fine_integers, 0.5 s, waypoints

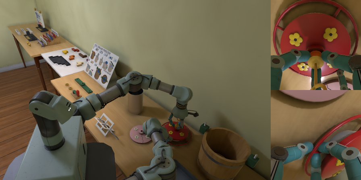R 543 233 21, 49 30 -82, 70 44 57, 11, tips 0 -14 146, 11 6 146, -12 7 146. L 626 281 81, 0 0 -100, 3 -100 0, 23, tips 0 19 145, 17 -10 145, -18 -9 146. Base. Camera 226 -457 869, 15 82 -56, 99 -16 2
54318,23326,2059,13336,24017,7489,1076,0,-1380,14635,1092,636,14615,-1177,702,14643,62551,28135,8081,-31402,-523,26,2268,0,1880,14528,1666,-952,14512,-1769,-940,14551,0,0,0

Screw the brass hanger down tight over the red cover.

54326,23336,2042,13330,24020,7487,1151,0,-1480,14635,1145,542,14605,-1266,701,14641,62475,28172,8123,-25308,18623,27,768,0,872,14020,258,-147,13712,-262,-145,13745,-13,14,2
